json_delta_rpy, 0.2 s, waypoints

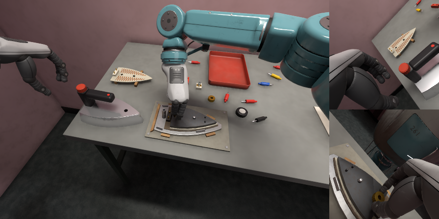R 488 -74 853, 0 0 -100, -99 12 0, 12, tips 15 28 125, 15 65 125, 7 45 63. L 546 245 937, 0 0 -100, -94 35 0, 38, tips 15 -20 125, 24 -73 126, 7 -74 126. Base. Camera 213 -8 1204, 63 -7 -77, -10 -99 0

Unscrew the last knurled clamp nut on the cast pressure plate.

{"right": {"position": {"x": -0.1, "y": -1.0, "z": 1.0}, "rotation": {"roll": 0.0, "pitch": 0.0, "yaw": -25.0}, "grip": 0.16, "thumb": {"thumb_x": 0.0, "thumb_y": -3.0, "thumb_z": 0.0}, "index": {"index_x": 0.0, "index_y": 3.0, "index_z": 0.0}, "middle": {"middle_x": 0.0, "middle_y": 0.0, "middle_z": 0.6}}, "left": {"position": {"x": -0.1, "y": -0.4, "z": 0.2}, "thumb": {"thumb_x": 0.1, "thumb_y": 0.4, "thumb_z": 0.0}, "index": {"index_x": 0.5, "index_y": 0.1, "index_z": 0.0}, "middle": {"middle_x": 0.7, "middle_y": -0.1, "middle_z": 0.0}}, "base": {"forward": -0.1, "left": -0.1, "turn_left": 0.0}}
